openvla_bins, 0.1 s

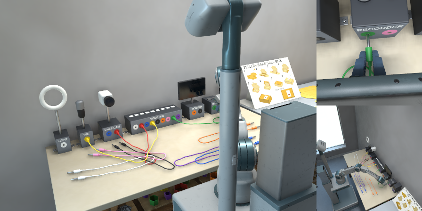R 376 21 1732, -16 65 74, 90 -21 37, 13. Base. Camera 703, -6 -93 -35

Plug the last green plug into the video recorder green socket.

126 127 131 128 128 128 0 128 128 128
